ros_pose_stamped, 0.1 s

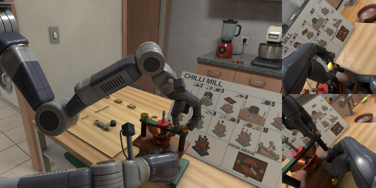R 512 -36 987, 44 80 -41, 88 -48 1, 0, tips 19 34 124, 17 55 124, 6 44 73, -10 40 64, -21 40 58. L 572 -27 1064, 0 -1 -100, -100 -3 0, 23, tips 15 -27 124, 24 -66 125, 6 -65 125, -10 -41 58, -22 -41 53. Base. Camera 269 -473 1392, 31 86 -40, 94 -33 3
right_pose: {position: {x: 0.5117, y: -0.0361, z: 0.9873}, orientation: {x: -0.720, y: -0.432, z: -0.469, w: 0.275}}
right_gripper: {position: 0.0000}
right_thumb: {thumb_x: 0.0186, thumb_y: 0.0344, thumb_z: 0.1238}
right_index: {index_x: 0.0173, index_y: 0.0549, index_z: 0.1237}
right_middle: {middle_x: 0.0063, middle_y: 0.0438, middle_z: 0.0728}
right_ring: {ring_x: -0.0097, ring_y: 0.0401, ring_z: 0.0644}
right_little: {little_x: -0.0215, little_y: 0.0395, little_z: 0.0584}
left_pose: {position: {x: 0.5718, y: -0.0275, z: 1.0638}, orientation: {x: 0.717, y: -0.697, z: 0.005, w: 0.005}}
left_gripper: {position: 0.0231}
left_thumb: {thumb_x: 0.0150, thumb_y: -0.0275, thumb_z: 0.1242}
left_index: {index_x: 0.0242, index_y: -0.0657, index_z: 0.1250}
left_middle: {middle_x: 0.0062, middle_y: -0.0654, middle_z: 0.1248}
left_ring: {ring_x: -0.0099, ring_y: -0.0410, ring_z: 0.0582}
left_little: {little_x: -0.0220, little_y: -0.0407, little_z: 0.0532}
base: {forward: 0.0000, left: 0.0000, turn_left: 0.000}

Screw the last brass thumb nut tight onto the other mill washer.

right_pose: {position: {x: 0.5117, y: -0.0346, z: 0.9777}, orientation: {x: -0.724, y: -0.434, z: -0.460, w: 0.276}}
right_gripper: {position: 0.0032}
right_thumb: {thumb_x: 0.0155, thumb_y: 0.0333, thumb_z: 0.1240}
right_index: {index_x: 0.0154, index_y: 0.0600, index_z: 0.1253}
right_middle: {middle_x: 0.0063, middle_y: 0.0438, middle_z: 0.0729}
right_ring: {ring_x: -0.0098, ring_y: 0.0405, ring_z: 0.0640}
right_little: {little_x: -0.0213, little_y: 0.0395, little_z: 0.0585}
left_pose: {position: {x: 0.5726, y: -0.0290, z: 1.0632}, orientation: {x: 0.860, y: -0.511, z: 0.001, w: 0.003}}
left_gripper: {position: 0.0233}
left_thumb: {thumb_x: 0.0152, thumb_y: -0.0276, thumb_z: 0.1241}
left_index: {index_x: 0.0232, index_y: -0.0667, index_z: 0.1250}
left_middle: {middle_x: 0.0062, middle_y: -0.0655, middle_z: 0.1248}
left_ring: {ring_x: -0.0099, ring_y: -0.0400, ring_z: 0.0662}
left_little: {little_x: -0.0210, little_y: -0.0386, little_z: 0.0593}
